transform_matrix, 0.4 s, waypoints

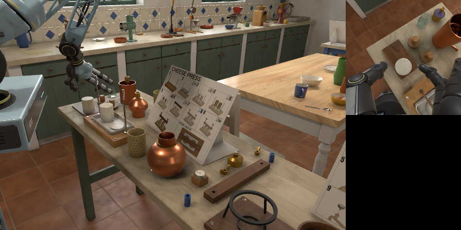R 285 640 135, 11 48 -87, 97 -24 -1, 82, tips 0 -54 176, 30 125 157, 0 51 178, -30 125 157. Camera 336 -713 580, 26 87 -42, 96 -28 0
matrix: 0.213 0.971 0.110 0.285 0.843 -0.240 0.481 0.640 0.494 -0.010 -0.870 0.135; gripper: 0.082; thumb: 0.000 -0.054 0.176; index: 0.030 0.125 0.157; middle: 0.000 0.051 0.178; ring: -0.030 0.125 0.157

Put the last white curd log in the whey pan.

matrix: 0.221 0.968 0.115 0.286 0.841 -0.249 0.480 0.639 0.493 -0.009 -0.870 0.125; index: 0.030 0.124 0.157; ring: -0.030 0.124 0.157
